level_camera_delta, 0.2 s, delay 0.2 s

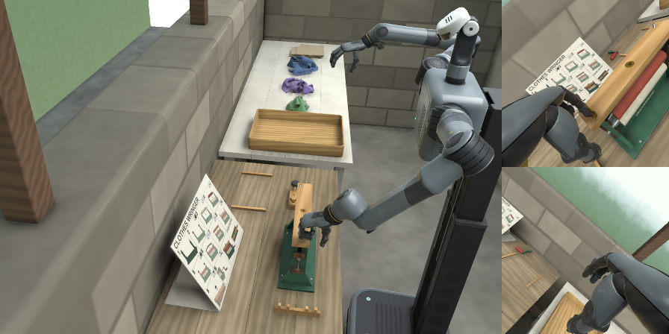R 432 718 2011, -28 96 0, -96 -28 1, 74, tips 17 1 124, 28 92 125, 6 92 125, -17 91 121. L 217 981 1127, 0 100 1, 90 1 -43, 32, tips 17 -11 124, 26 -75 124, 6 -44 75, -13 -40 66. Base. Camera 1225, 1 53 85, 100 -2 0

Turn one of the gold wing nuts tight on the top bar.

R500500501500500500499t500500500i500500500m500501500r500500500 L522501514500501500504t499500500i501492501m500500500r500500500 B500500499
